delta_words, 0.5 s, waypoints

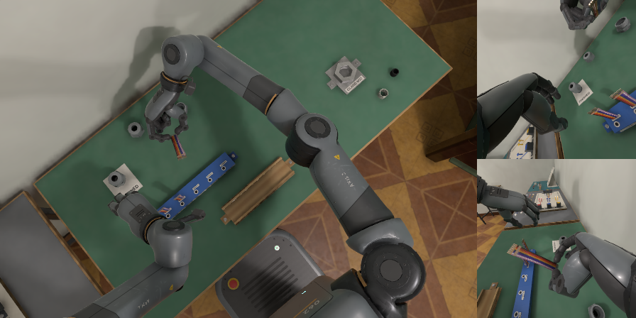R -175 896 223, 27 79 -55, -94 10 -31, 6, tips 17 29 108, 25 58 109, 6 45 63, -13 42 57. L -257 895 28, -34 93 -14, 66 13 -73, 43, tips 17 -17 124, 26 -77 125, 6 -77 125, -15 -77 121. Camera 1057, -1 98 18, 100 1 0

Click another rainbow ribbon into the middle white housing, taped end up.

R left 11 up 10 near 13 tipnear 10 cw 14 tipright 6 close 6t501504498i500495497m500500500r500499500 L right 0 close 1t500500500i500500500m500500500r500500500
